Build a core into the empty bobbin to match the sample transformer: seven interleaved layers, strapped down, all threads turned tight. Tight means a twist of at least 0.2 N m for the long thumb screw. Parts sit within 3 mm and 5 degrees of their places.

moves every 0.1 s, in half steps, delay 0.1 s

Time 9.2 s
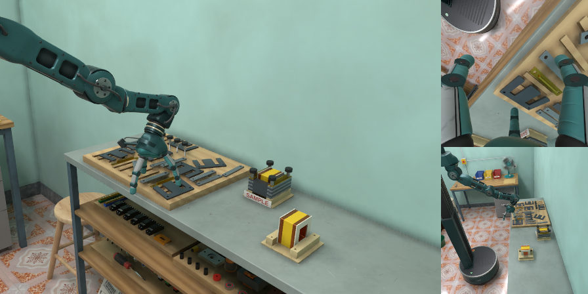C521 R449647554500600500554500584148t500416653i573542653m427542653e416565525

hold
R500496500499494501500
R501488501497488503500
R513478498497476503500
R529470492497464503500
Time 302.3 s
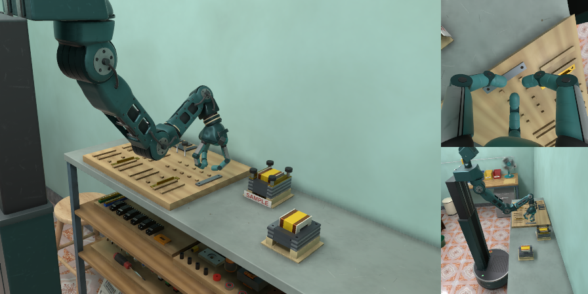C521 R491646579483597483404488526030t500477636i520511636m480512636e450610541

hold
hold
R500506500
R500514500
R500526500
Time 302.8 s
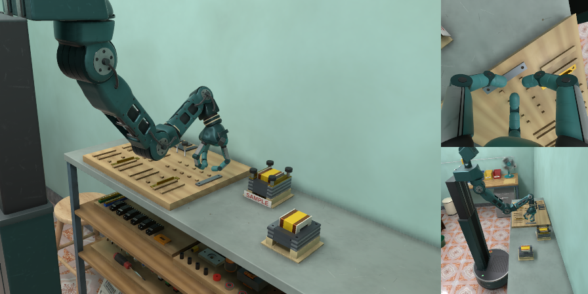C521 R491647579483597483404487526030t500477636i520511636m480512636e450611541

R500536500
R501540499497500500500
R501538499
R500530500500500500500
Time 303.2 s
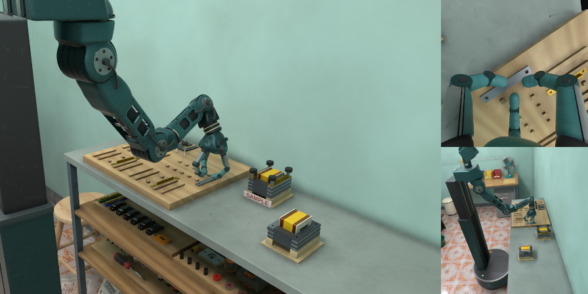C521 R491655579482597482404488526030t500477636i520511636m480512636e449612540

R500520500
R500512500
R500506500
hold
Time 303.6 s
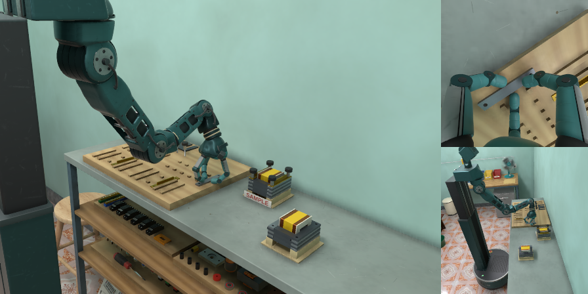C521 R492659579482597482404488526029t500477636i520511636m480512636e449612539

hold
Rt500506500i496498500m504498500
hold
Ri496497500
Rt500498501i496497500m504498501
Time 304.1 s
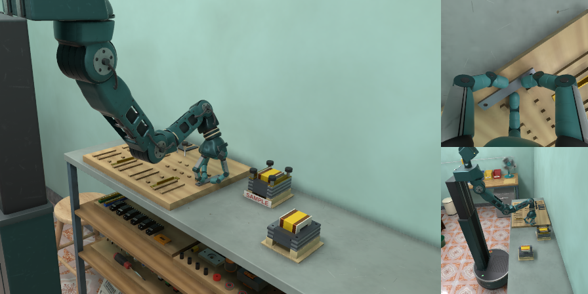C521 R492659579483597482404488526023t500481636i518510637m482510636e449612539

Rt500498500i496497500m500500501
Ri496497500
Ri495497500
Rm499501500
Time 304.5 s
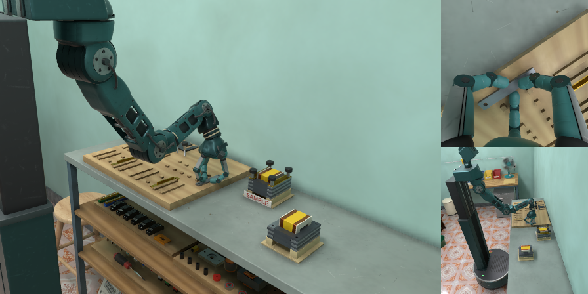C521 R491659579483597482404488526019t500480636i513507636m484509637e449612539

Ri496498500
Ri496498500
Ri496498501
hold
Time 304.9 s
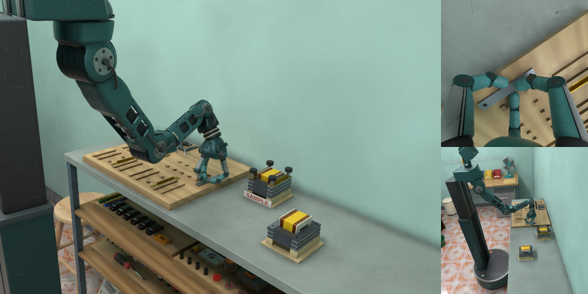C521 R491659579482597482404488526016t500480636i508505635m483510636e449612539

Ri497498501
Rt500504499i498499499m504498498
Rt500510495i490494492m512493492
Rt500516490i484490484m520489485
Rt500517488i483490483m522487482
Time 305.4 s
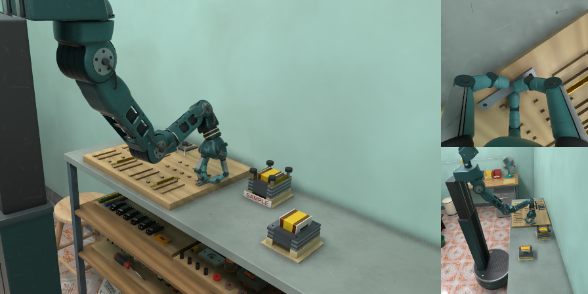C521 R491659579482597482404488526011t500481636i504502634m483510636e449612539

Rt500518488i489494491
Ri497498500m523487481
Ri501501505
Ri502501504
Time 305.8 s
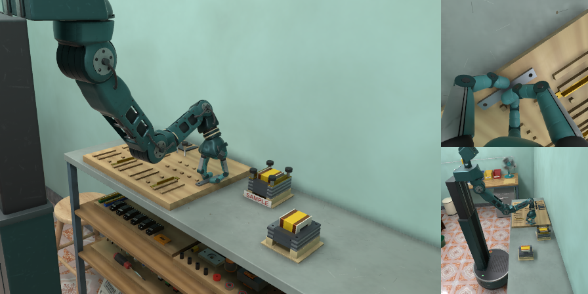C521 R491658579483597482404488526017t500482636i488493620m483510636e449612539

Rt500518487i501500501
hold
R500502500
R500496500
R501484499
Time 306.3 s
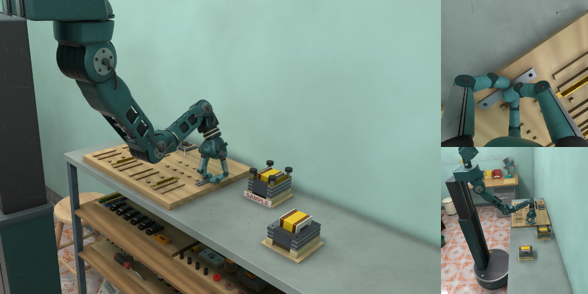C521 R491658579483597482404488526016t500482637i489494623m483510637e449612539

R504470496
R511462480
R521460457500502500500
R536464432500504500500
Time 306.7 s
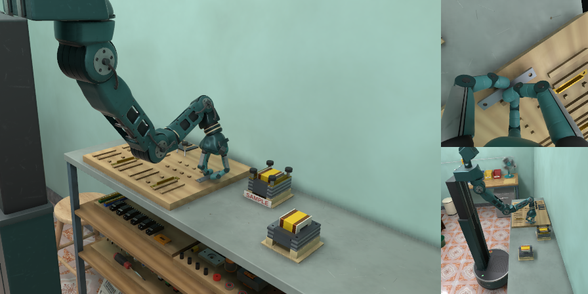C521 R492653577483597482404488526016t500482637i489494623m484509637e450612539

R551470413499504499500
R562476402499504499500
R567478399499504499500
R573478401
